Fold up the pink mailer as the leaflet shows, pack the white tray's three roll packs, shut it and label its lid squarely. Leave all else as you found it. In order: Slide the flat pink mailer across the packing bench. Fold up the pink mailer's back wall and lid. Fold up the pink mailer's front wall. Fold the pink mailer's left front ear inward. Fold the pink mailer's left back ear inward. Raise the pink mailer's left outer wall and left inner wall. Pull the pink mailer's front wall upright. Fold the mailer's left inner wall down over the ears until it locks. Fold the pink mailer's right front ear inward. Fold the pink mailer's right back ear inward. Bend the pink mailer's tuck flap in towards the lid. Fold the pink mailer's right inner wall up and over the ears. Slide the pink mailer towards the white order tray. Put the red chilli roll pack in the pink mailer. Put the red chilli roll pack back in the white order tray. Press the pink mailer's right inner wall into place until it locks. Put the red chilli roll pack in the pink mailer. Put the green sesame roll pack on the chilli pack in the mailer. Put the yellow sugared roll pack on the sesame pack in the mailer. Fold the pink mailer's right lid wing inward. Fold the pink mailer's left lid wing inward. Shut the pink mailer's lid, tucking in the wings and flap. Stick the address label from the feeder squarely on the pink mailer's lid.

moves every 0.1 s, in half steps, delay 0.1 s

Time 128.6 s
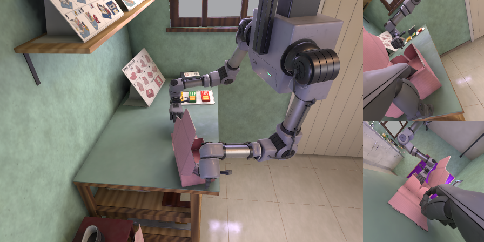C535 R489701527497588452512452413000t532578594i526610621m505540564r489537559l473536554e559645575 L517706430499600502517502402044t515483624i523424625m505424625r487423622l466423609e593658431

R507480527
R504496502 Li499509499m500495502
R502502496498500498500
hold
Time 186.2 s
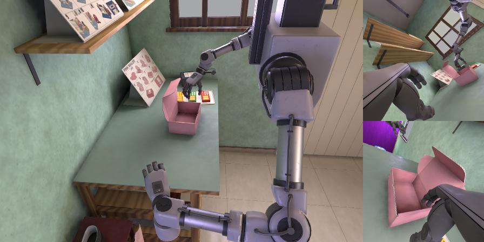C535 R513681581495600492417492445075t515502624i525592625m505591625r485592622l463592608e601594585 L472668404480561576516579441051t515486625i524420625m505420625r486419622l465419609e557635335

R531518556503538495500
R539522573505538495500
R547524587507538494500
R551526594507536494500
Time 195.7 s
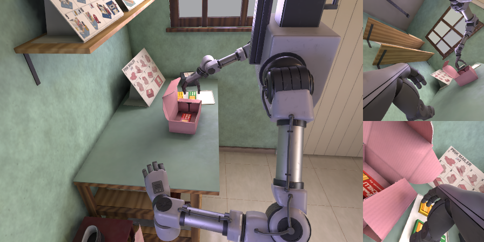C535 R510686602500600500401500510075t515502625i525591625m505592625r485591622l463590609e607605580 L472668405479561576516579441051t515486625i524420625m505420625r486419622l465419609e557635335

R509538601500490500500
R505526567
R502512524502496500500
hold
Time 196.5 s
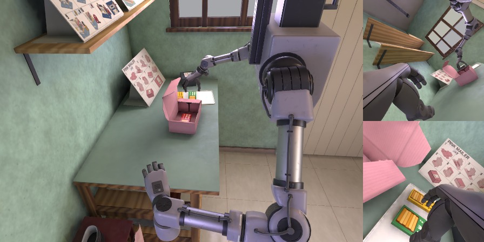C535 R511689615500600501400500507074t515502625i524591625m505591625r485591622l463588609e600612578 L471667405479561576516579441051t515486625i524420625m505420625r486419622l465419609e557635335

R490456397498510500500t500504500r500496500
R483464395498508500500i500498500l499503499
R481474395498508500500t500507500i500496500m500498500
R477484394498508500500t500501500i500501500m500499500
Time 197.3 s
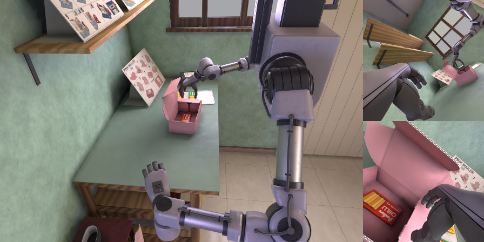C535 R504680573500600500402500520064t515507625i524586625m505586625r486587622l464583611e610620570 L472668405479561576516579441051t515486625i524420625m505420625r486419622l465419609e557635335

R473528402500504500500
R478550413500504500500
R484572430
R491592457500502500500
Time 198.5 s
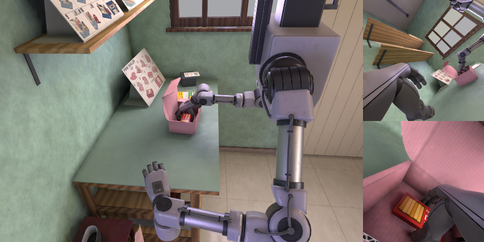C535 R498706549500600500403500523064t515507625i524586625m505587625r486587622l464583611e599655522 L472668405479561576516579441051t515486625i524420625m505420625r486419622l465419609e557635335

Rt500508500i499492500m500492500r501492500l501497499
Rt500510500i499490500m500490500r501490500l501495498
Rt500506500i499493500m500490500r501490500l501496498
Rt500505500i500499500m500501500r500499499l500498499
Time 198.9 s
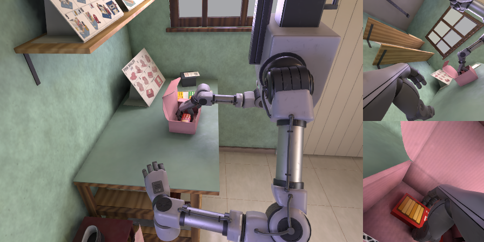C535 R498706550500600500403500523052t515511625i523578626m505579626r486579622l466577610e599655522 L472668405479561576516579441051t515486625i524420625m505420625r486419622l465419609e557635335

Rt500512498i500499499m500502499r500499499
Rt500518498i500497499m500501499
Rt500515498i500495499m500498499r500499500
Rt500515498i499491499m500494499l501497500
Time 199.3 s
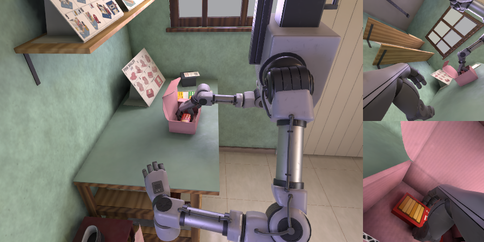C535 R498706549500600500403500523052t515514624i523580625m505581625r486580622l466576609e599655522 L472668405479561576516579441051t515486625i524420625m505420625r486419622l465419609e557635335

hold
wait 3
R500498502
hold
hold
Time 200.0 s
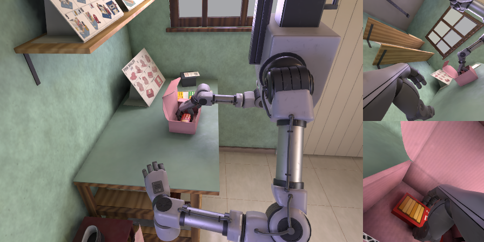C535 R498706550500600500403500523051t515514624i523579625m505580625r486580622l466574609e599655522 L472668404479561576516579441051t515486625i524420625m505420625r486419622l465419609e557635335

hold
R500454500
R500408502
R501386510
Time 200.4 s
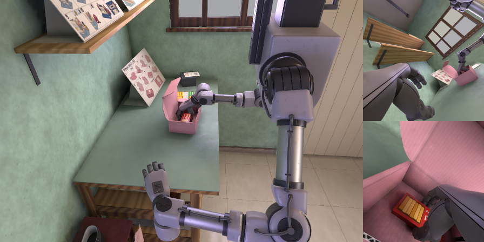C535 R498703550500600500403500523051t515514624i523579625m505580625r486580622l466574609e600655523 L472668404479561576516579441051t515486625i524420625m505420625r486419622l465419609e557635335

R504392522500498498500
R511416551499496496500
R519446584499494494500
R527472605496494491500
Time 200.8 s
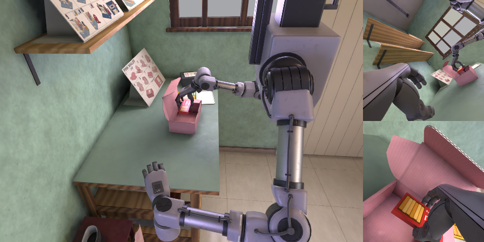C535 R499682554500600500403500522051t515514624i523579625m505580625r486580622l466574609e602649539 L472667404479561576516579441051t515486625i524420625m505420625r486419622l465419609e557635335

R530486610495492489500
R530494610495492487500
R531498612497492486500
R534502607497492486500
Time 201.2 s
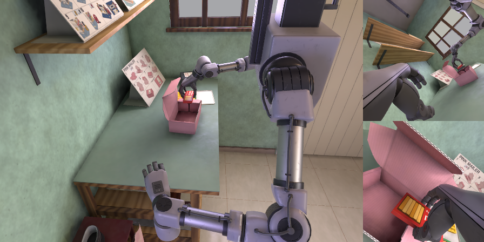C535 R505678576508600498402509517051t515514624i523579625m505580625r486580622l466574609e607619572 L472667404480561576516579441051t515486625i524420625m505420625r486419622l465419609e557635335

R539508606497490488500
R547514604496490491500
R554520600496490493500
R564528589497490497500
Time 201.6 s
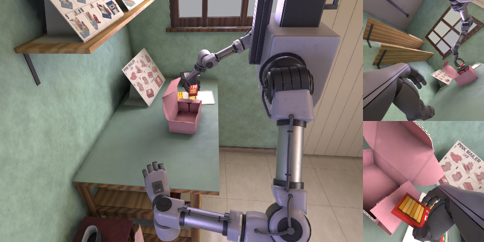C535 R513680598517599496402517510051t515514624i523579625m505580625r486580622l466574609e602592586 L472667405479561576516579441051t515486625i524420625m505420625r486419622l465419609e557635335

R570538579500490502500
R574548572501490506500
R573562560501490512500
R555578538504492522500t502515498
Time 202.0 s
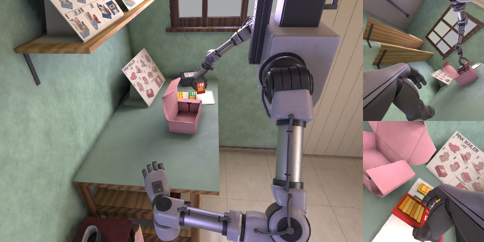C535 R527687615516599497401516503051t515514624i523579625m505580625r486580622l466574609e599584587 L471667405479561576516579441051t515486625i524420625m505420625r486419622l465419609e557635335

R532584519507494527500
R516568504505496519500
R504540501
R499518502502500501500
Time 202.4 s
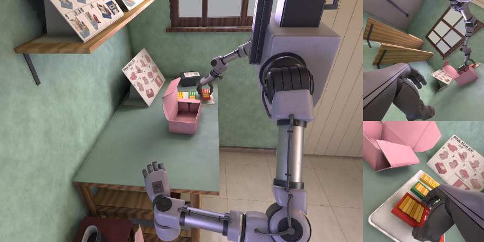C535 R535703621501600499400501498051t516514624i523579625m505580625r486580622l466574609e606604580 L472668404479561576516579441051t515486625i524420625m505420625r486419622l465419609e557635335

R498512500
hold
R500502500
hold
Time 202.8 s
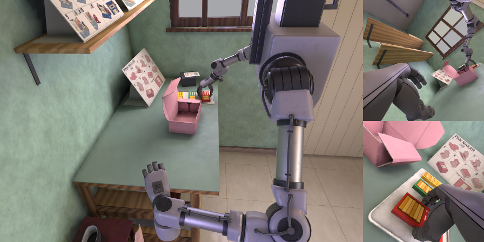C535 R535706621500600500400500498051t516514624i523579625m505580625r486580622l466574609e606609579 L472668404479561576516579441051t515486625i524420625m505420625r486419622l465419609e557635335

hold
Rt500511499i500494500m500496500
Rt500504500i500498500m500499500r500499500
Rt500499500i500501500m500501500r500501500
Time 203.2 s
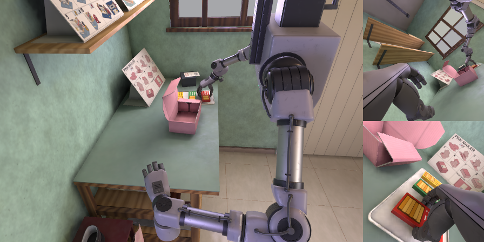C535 R535706621500600500400500498051t516514624i523580625m505580626r486580622l466574609e606609579 L472668404479561576516579441051t515486625i524420625m505420625r486419622l465419609e557635335

Rl500501500
Ri500501500m500501500r500501500l500502500
Rt500499500i500501500m500501500r500502500
Rt500497500i500503500m500503500r500503500l499503500
Rt500494500i500505500m500505500r500505500l499506500
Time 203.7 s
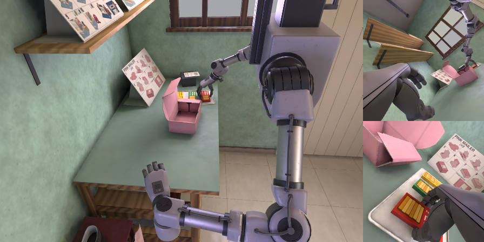C535 R535706621500600500400500498055t516512624i524582625m505582625r486582622l466575609e606609579 L472668404479561576516579441051t515486625i524420625m505420625r486419622l465419609e557635335

Rt500496500l498509500
Rl498509500
R500494500500500498500i500501500m500501500r500501500
R498458499496498493500t500496500i500504500m500504500r500504500
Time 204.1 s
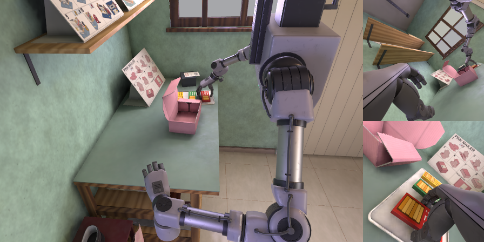C535 R535706621500600500400500498065t516507625i524586625m505586625r486586622l464585609e606609579 L472668405479561576516579441051t515486625i524420625m505420625r486419622l465419609e557635335

R492422494493494487500t500493500i501508500m500508500r499508500l499504499
R485416481492484494500t499490500i501510500m500510500r499510500l498507498
R478438464489476507500t500489500i501510500m500511500r499511500l498510496
R476458455488472518500t500493500m500507500
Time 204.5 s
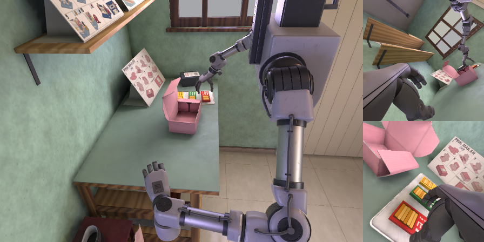C535 R534695620506600498400505495076t515502625i525593625m505592626r485593622l463590609e603592585 L472668405479561576516579441051t515486625i524420625m505420625r486419622l465419609e557635335

R476466456489472523500
R477470460489472523500
R478474462489472523500
R477476460490474525500
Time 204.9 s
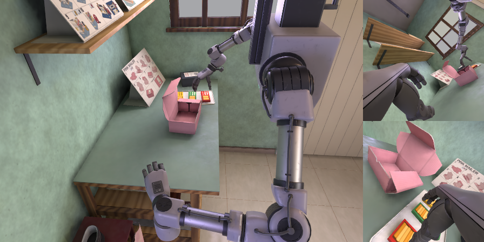C535 R528686610493599491404490474093t515493625i525601625m505601626r484601622l462596606e599585587 L472667405479561576516579441051t515486625i524420625m505420625r486419622l465419609e557635335

R479478460492474525500
R478478462492474525500
R478482462489474523500
R478482462489474523500
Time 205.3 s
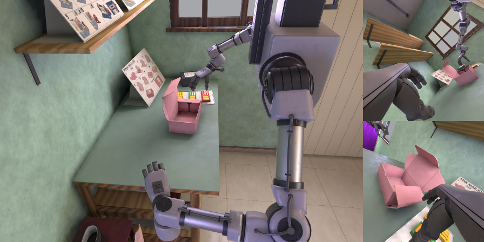C535 R523681602478596482414473458093t515493625i525601625m505601626r484602622l461597606e600589586 L472668405479561576516579441051t515486625i524420625m505420625r486419622l465419609e557635335

R478482462492474525500
R478482462492474525500
R479484466491476523500
R486490479493484514500
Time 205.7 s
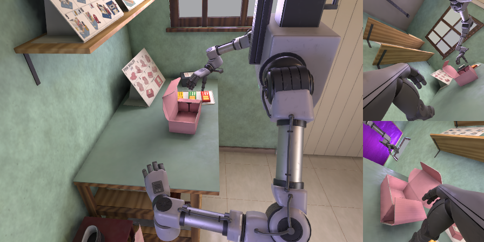C535 R518677594466590471429456445093t515493625i525601625m505601626r484602622l461597606e600598584 L472668405479561576516579441051t515486625i524420625m505420625r486419622l465419609e557635335

hold
hold
R500500500
R500500498
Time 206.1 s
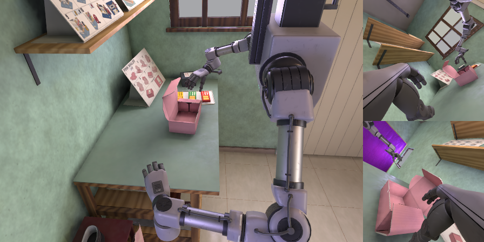C535 R516676591463586466437450441093t515493625i525601625m505601626r484602622l461597606e599603583 L472668405479561576516579441051t515486625i524420625m505420625r486419622l465419609e557635335

B500499500
R500500498
R499500496 B500498500
R498500492 B500497499
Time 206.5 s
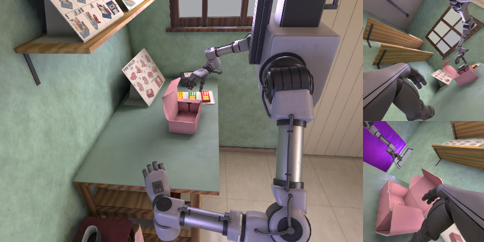C535 R516676591463586466436450441093t515493625i525601625m505601626r484602622l461597606e599603583 L472668405479561576516579441051t515486625i524420625m505420625r486419622l465419609e557635335

R499500490 B501495499
R498500490 B501494499
R497498486 B501494499
R496498483 B501493499
